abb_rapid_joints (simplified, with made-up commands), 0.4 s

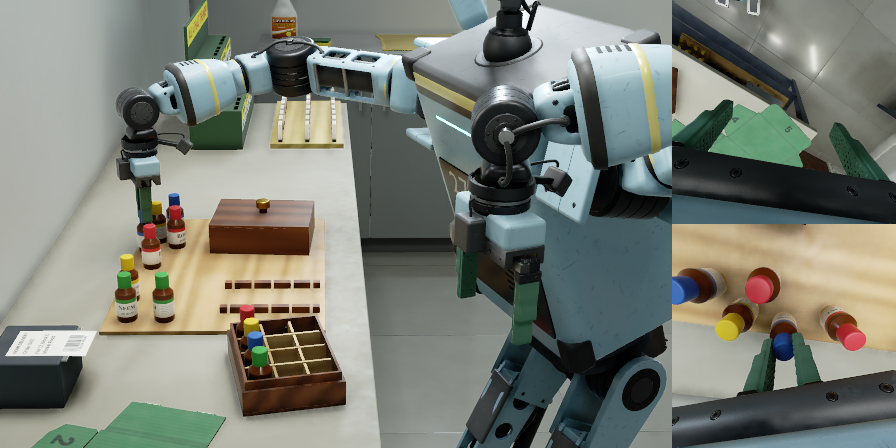R joints 113 61 -107 65 98 -78 1, 534 -540 90, 0 0 -100, -3 100 0, 20. L joints 30 126 -3 127 124 -76 29, 314 399 283, 0 0 -100, 0 100 0, 110. Torso joints 464. Base. Camera 818 1233 761, -33 -87 -37, -93 36 0
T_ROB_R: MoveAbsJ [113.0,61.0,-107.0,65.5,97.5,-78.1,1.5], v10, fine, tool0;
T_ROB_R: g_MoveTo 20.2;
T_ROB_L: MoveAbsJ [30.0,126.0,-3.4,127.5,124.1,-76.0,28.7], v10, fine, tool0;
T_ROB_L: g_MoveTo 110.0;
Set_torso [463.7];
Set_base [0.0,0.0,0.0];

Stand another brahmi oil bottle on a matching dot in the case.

T_ROB_R: MoveAbsJ [122.2,62.1,-107.8,70.8,97.8,-85.7,5.5], v200, fine, tool0;
T_ROB_R: g_MoveTo 0.1;
T_ROB_L: MoveAbsJ [30.0,126.0,-3.4,127.5,124.0,-76.1,28.7], v10, fine, tool0;
Set_base [0.0,-0.1,0.0];
